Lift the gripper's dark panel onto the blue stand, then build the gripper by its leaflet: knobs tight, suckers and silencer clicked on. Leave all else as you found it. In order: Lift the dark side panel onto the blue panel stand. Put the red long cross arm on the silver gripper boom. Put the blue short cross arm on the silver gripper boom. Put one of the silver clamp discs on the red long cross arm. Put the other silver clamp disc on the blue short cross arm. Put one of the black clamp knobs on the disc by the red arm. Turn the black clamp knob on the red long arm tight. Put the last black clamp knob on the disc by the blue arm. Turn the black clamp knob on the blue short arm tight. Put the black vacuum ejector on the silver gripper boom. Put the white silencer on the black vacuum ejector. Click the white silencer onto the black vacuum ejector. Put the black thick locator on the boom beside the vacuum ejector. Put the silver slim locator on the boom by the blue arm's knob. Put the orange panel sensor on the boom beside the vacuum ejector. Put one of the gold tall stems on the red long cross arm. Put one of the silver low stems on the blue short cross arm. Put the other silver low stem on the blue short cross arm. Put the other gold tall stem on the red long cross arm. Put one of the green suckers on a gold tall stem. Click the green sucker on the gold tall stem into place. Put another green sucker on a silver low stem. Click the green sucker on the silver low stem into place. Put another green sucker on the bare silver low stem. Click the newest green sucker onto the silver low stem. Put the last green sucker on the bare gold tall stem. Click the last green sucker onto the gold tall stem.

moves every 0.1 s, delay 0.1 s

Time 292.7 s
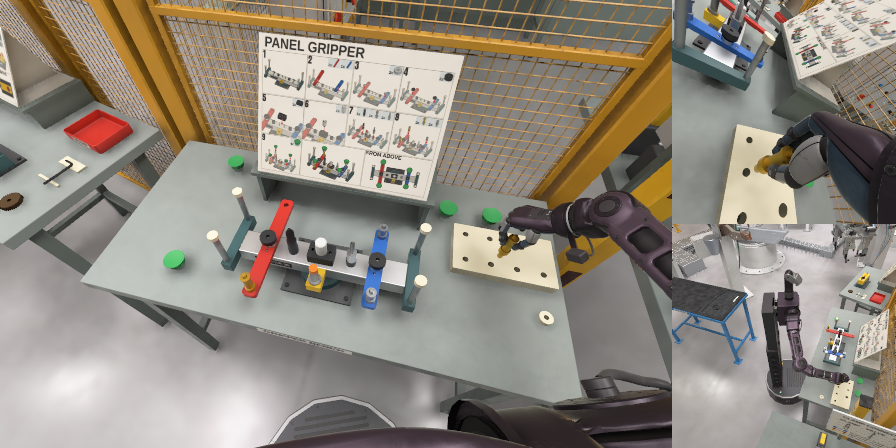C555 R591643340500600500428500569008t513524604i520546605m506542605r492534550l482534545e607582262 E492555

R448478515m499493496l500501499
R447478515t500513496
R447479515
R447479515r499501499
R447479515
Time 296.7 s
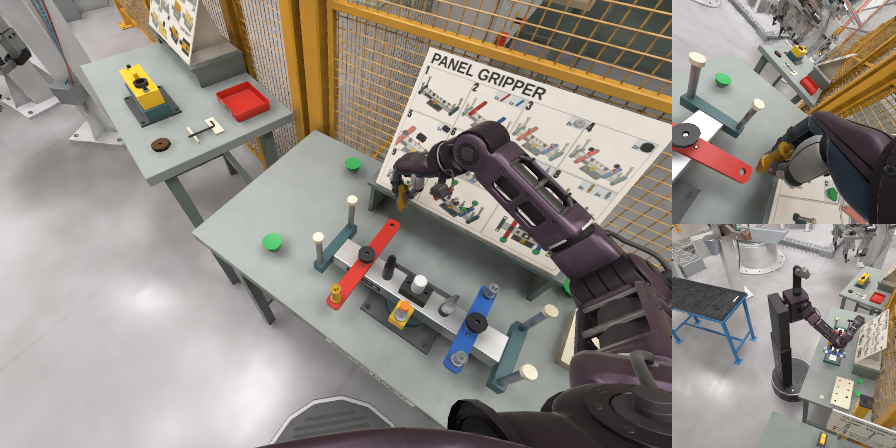C555 R535624356500600501428500569003t513527604i521548606m505536602r491536547l482535543e588591286 E492555

R497503499501493500500
R496509500501487500500
R494515500501483500500
R495520500501483500500t502513496i495489496m500499501
R495525499501485501500
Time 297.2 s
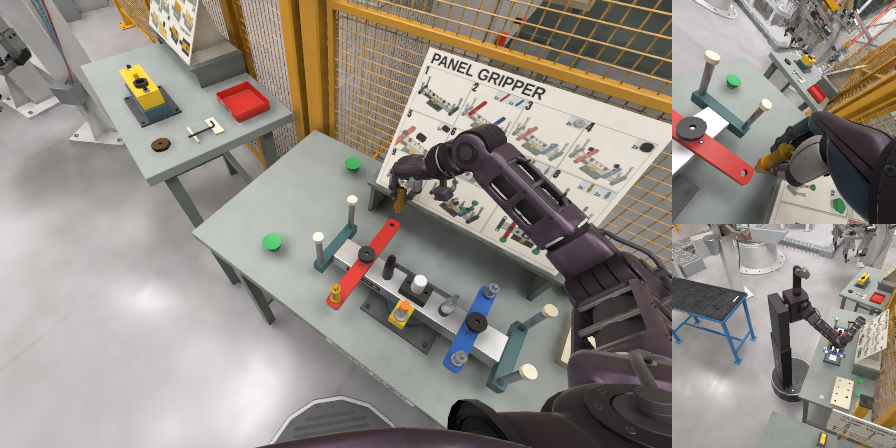C555 R534627356500600501419499558002t512527604i523547606m505536602r491536547l482535543e587592287 E492555

R496528499500489501500
R498519499500494500500
Rt502514496m500502501
R499500499
hold
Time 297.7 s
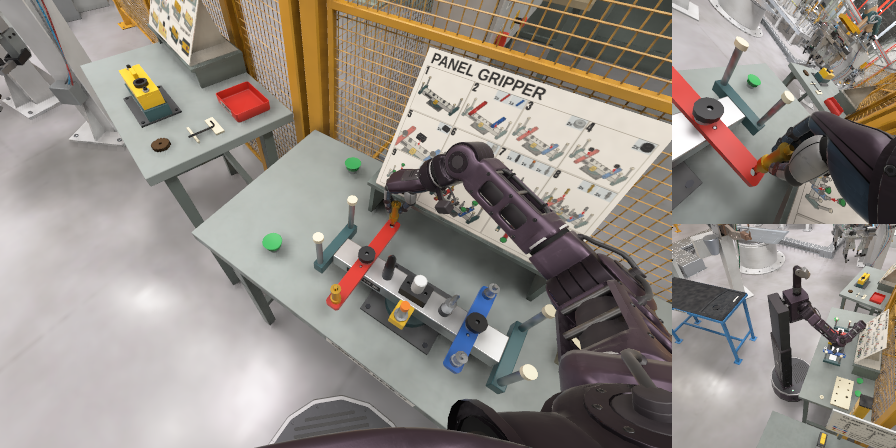C555 R533637356499600502410498544003t513526604i521548606m505535603r491536547l482535543e583595288 E492555

R499499499
hold
hold
hold
R502502501498500504500
R504505502497500507500
